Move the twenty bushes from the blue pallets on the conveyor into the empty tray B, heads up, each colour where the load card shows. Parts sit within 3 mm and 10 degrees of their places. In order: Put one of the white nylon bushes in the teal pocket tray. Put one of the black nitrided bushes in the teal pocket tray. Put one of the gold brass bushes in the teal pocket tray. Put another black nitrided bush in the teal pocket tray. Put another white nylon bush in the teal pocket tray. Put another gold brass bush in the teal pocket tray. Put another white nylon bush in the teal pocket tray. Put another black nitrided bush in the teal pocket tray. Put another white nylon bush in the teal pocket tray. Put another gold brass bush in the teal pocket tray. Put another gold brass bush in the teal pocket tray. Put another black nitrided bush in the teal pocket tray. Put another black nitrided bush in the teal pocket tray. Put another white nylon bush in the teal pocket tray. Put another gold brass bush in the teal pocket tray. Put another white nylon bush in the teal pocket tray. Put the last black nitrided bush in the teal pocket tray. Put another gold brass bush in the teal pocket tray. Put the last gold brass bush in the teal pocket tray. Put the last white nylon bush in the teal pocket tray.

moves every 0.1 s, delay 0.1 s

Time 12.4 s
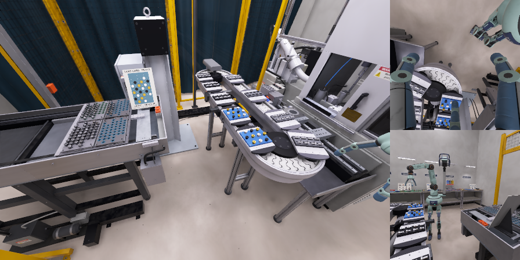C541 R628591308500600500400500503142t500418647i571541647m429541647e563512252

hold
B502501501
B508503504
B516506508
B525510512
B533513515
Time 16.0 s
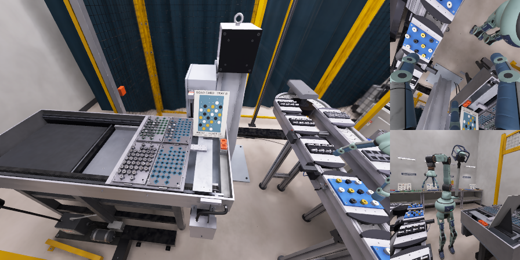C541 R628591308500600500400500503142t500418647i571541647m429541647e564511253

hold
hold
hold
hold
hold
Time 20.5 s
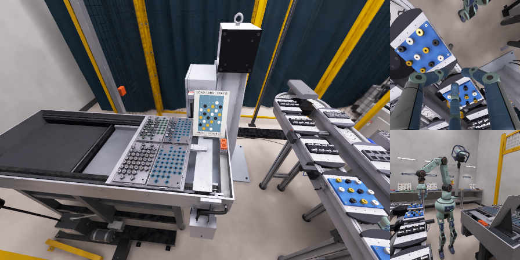C541 R648624280500600500468500595029t500477647i519511646m481511646e579515254

R507510491500511500500
R507510490500511500500
R507509490499510500500
R507508490499509499500
R507507491500508499500
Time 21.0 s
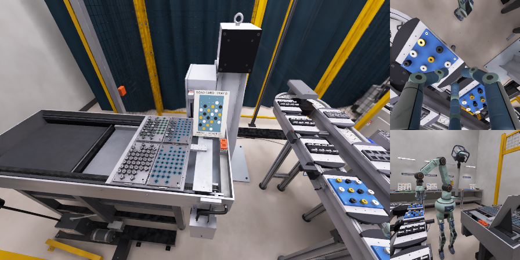C541 R652629275499600500489500599029t500477647i519511646m481511646e584517254

R505505492500506500500
R505504493500505500500
R503503495
R502503498500501500500
hold
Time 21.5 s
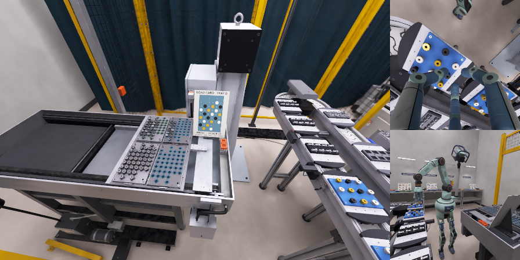C541 R655632270500600500499500600029t500477647i519511646m481511646e587518253

hold
hold
R499512501
R499525503
R500526502
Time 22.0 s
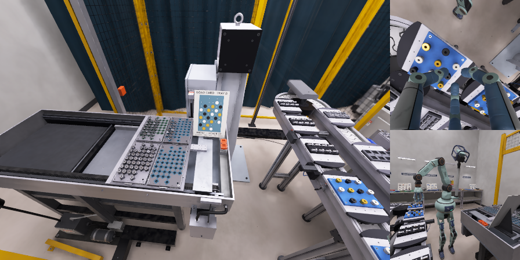C541 R655634271500600500500500600029t500477647i519511646m481511646e589518254

R500521500
R499515500
R499511500
R500506500
hold
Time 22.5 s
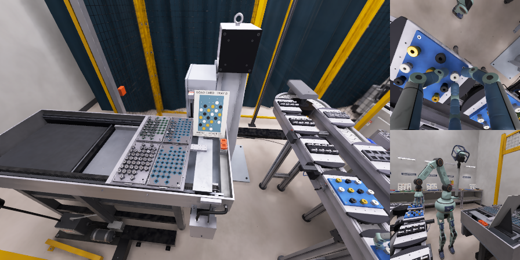C541 R655645271500600500500500600029t500477647i519511646m481511646e594522256

hold
Rt500506500i496498500m504498500
hold
Rt500506500i496498500m504498500
Rt500504500i496498500m504498500
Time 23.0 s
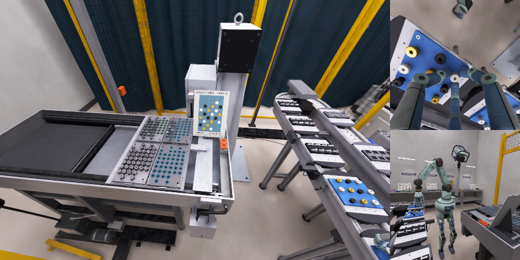C541 R655645271500600500500500600021t500482647i517510647m483510647e595522256

Rt500504498i496498498m504498498
Rt500511495i487493493m513493493
R500499500t500516491i481489488m519489488
R500496500t500516492i481489489m519489489
R500492500i481488488m519489488
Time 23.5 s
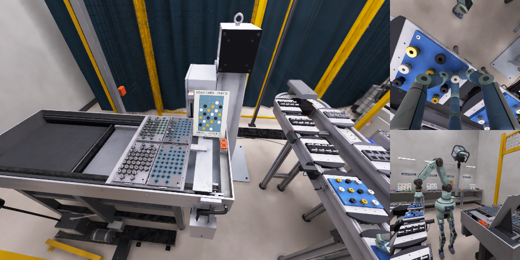C541 R655645271500600500500500600013t500487646i513508645m487507645e594522256

R500487500
R499483501i482489489
R492481507t500514492i483489489m518490489
R483481514500499500500
R473485522500497500500
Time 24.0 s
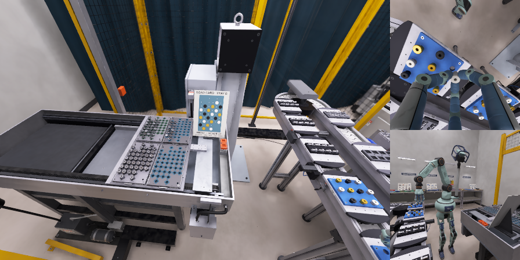C541 R651636274500600500499500600013t500487646i513508645m487507645e587518255

R466489528500496500500
R461492531500496501500
R458494532500495501500
R458495532500494500500
R457496533501494501500
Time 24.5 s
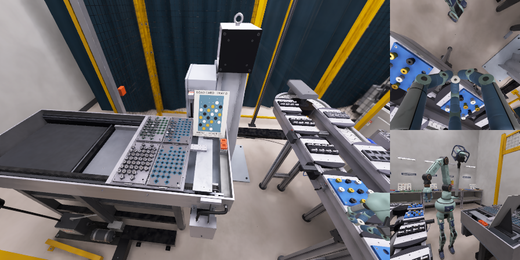C542 R632632289501600499491501600013t500487646i513508645m487507645e575514256

R457497533501493501500
R457498532500493501500
R457498532500493501500
R457498532501492501500
R455499531501492501500
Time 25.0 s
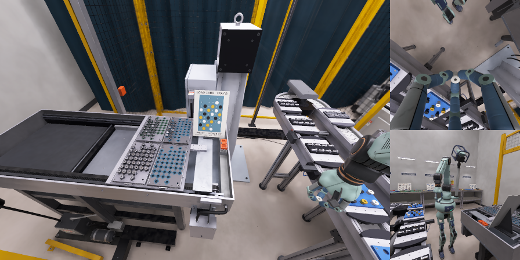C542 R609630307501600499479501598013t500487646i513508645m487507645e565513257

R455500531501492501500
R456500531501492501500
R456500531500491501500
R455500531500491501500
R455500530501492501500
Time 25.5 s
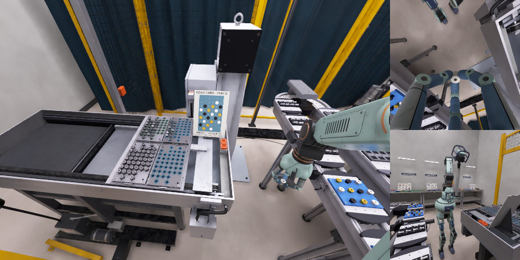C541 R585630323501600499463501593013t500487646i513508645m487507645e559513260

R455501530501491501500
R455501530501491501500
R455502529500492502500
R454502529500491502500
R454502529501491501500
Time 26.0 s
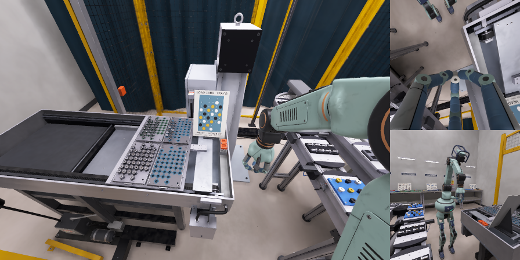C541 R558630341501600499447501585013t500487646i513508645m487507645e554517271

R453502529501492501500
R454503528500492501500
R454503528500491501500
R454503527501492501500
R453503526501493501500
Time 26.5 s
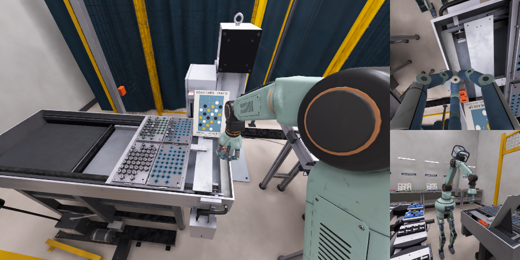C542 R535631355500600499436501577013t500487646i513508645m487507645e547522281

R453504526501492500500
R452504527500492500500
R452504526500493501500
R454505525501494501500
R454506524501494501500t500514493i483488489m519491489
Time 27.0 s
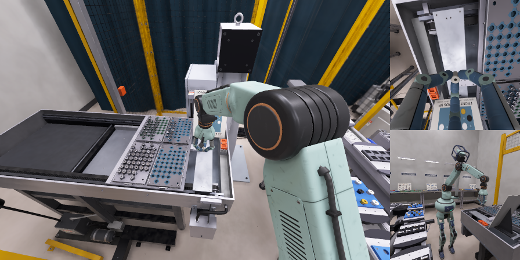C542 R509633369501600499426501567013t500487646i513508645m487507645e535533294

R454506524501495501500
R456507523501495501500
R460508520500496500500
R468509516500497500500
R474510513t500514493i484489490m517491490
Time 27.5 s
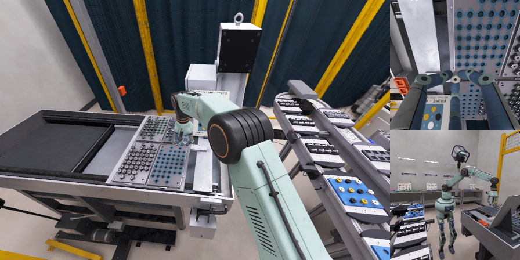C542 R486637381501600499420501560013t500487646i513507645m487508645e522551305

R483511508501499501500
R491511504
R497506502
Rt500513494i484490491m516491491
hold
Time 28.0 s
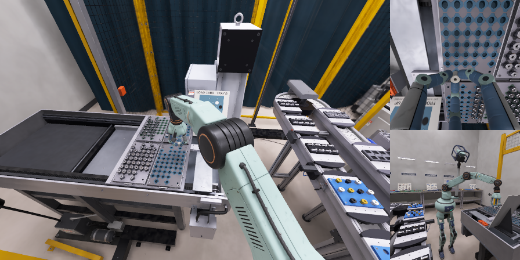C542 R479641385500600500419500559013t500487646i513507645m487508645e517560309

Rt500513493
R500501500t500512494i486491492m514492492
R499509500t500511494i487492492m513493492
R498518500t500510495i487492493m513493493
R498521500i488492493m512493494
R498520500
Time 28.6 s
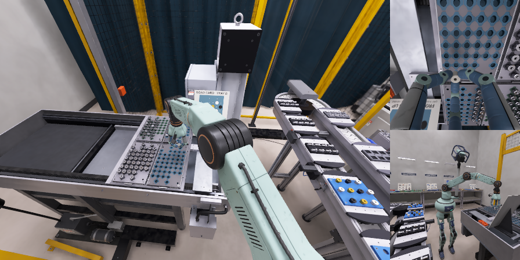C541 R479646385500600500419500559013t500486646i513507646m487508645e516563310

R499517500
R500513500m512494493
R500511500
R500509500i489493494m512494494
R500505500
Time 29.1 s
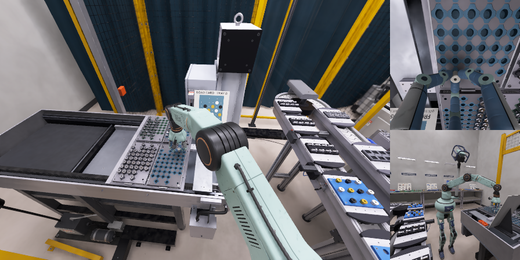C541 R478654385500600500419500559013t500486646i513507646m487508646e515565311

hold
hold
R500501500t500507496i491494495m509495495
R500503500t500502499i497498499m503498499
R500503500t500499500i501501500m499501500
Rt500497500i503502500m497502500
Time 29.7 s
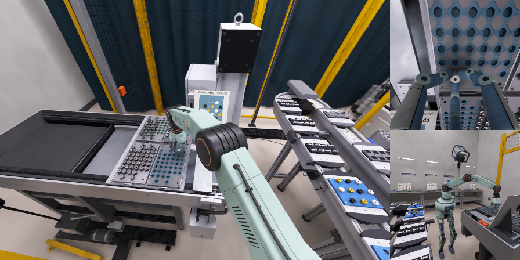C541 R478656385500600500419500559015t500485646i514508646m486508646e515566311

R500497500t500495500i504502500m496503500
R500492500t500492500i506503500m494503500
R500486499t500494500i504502500m496502500
R503482498t500497500
R513483493500501500500
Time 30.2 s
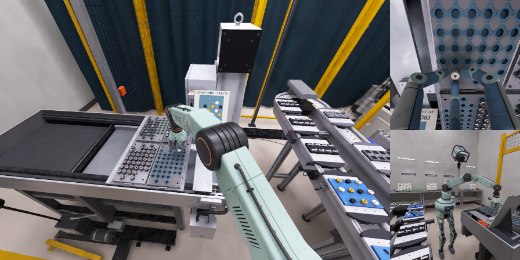C542 R478653385500600500419500559029t500478646i519511646m481511646e516564310

R525485487500502500500
R535487481500503500500
R540490477499503500500
R544491475499504500500
R547492474500506499500
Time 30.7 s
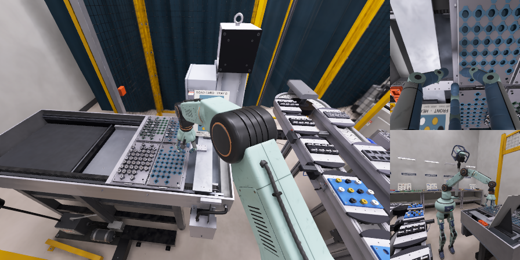C541 R492645377500600500422499562030t500477646i520511646m480511646e524548304

R548493473500506499500
R548493473499506500500
R549493473499507500500
R549494473499507499500
R548494472499507499500
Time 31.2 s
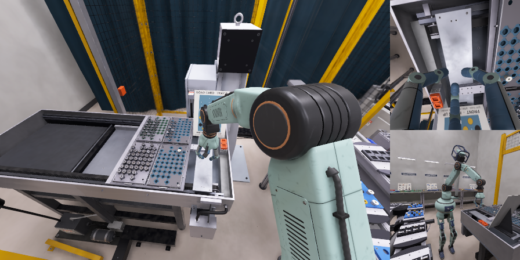C542 R519641362499600501429499571030t500477646i520511646m480511646e538531292

R547494473499507499500
R548494473499508499500
R547494473499508500500
R548494472500508500500
R548494472499508499500
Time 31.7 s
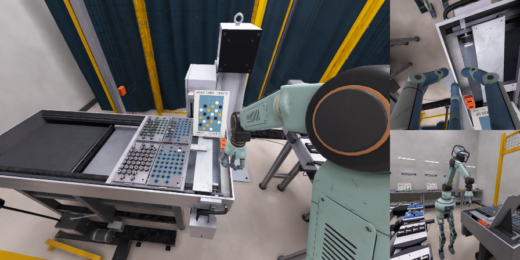C542 R545638346499600500440499580030t500477646i520511646m480511646e550521279

R547495472499508499500
R547495472499509499500
R548495472499509499500
R548495472500508499500
R548495472500508499500
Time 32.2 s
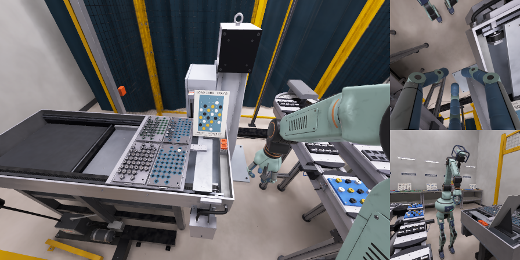C541 R571635331499600500454500589030t500477646i520511646m480511646e557515267

R547496472499509499500
R548497471499509499500
R548496472499508499500
R548497472499508499500
R548498471499508499500
